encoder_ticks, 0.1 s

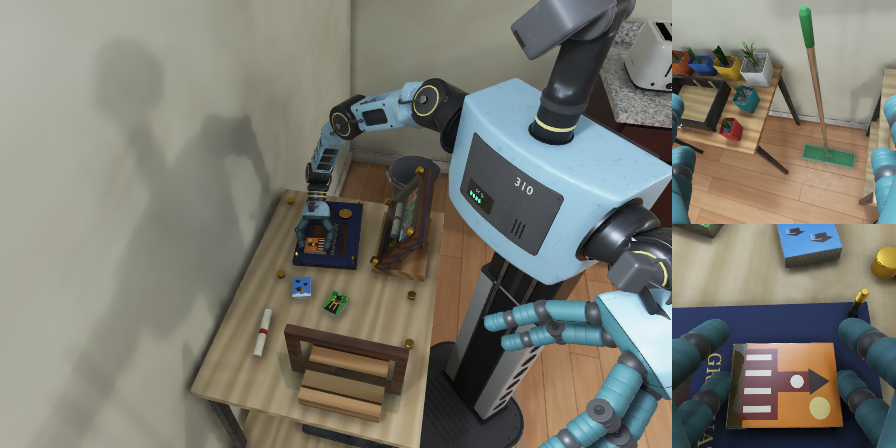R joints 34 63 -126 44 -142 -63 -66, 268 -476 46, 40 60 -69, 80 -59 -5, 63, tips 19 -39 131, 19 40 131, -19 40 131, -19 -41 131. L joints 17 93 36 126 -76 80 -82, 415 289 706, 77 -26 -58, -47 -85 -24, 112, tips 19 66 131, 19 -66 131, -19 -66 131, -19 66 131. Torso joints 889. Base. Camera 635 346 1089, -33 -60 -73, -87 49 -2
2429,2760,612,2550,427,1329,1297,63,19,-39,131,19,40,131,-19,40,131,-19,-41,131,2247,3104,2453,3481,1183,2955,1118,112,19,66,131,19,-66,131,-19,-66,131,-19,66,131,889,0,0,2048

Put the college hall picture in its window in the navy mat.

2366,2727,641,2480,476,1270,1262,63,19,-40,131,19,40,131,-19,22,129,-19,-22,129,2247,3105,2453,3481,1184,2954,1118,112,19,66,131,19,-66,131,-19,-66,131,-19,66,131,889,0,0,2048
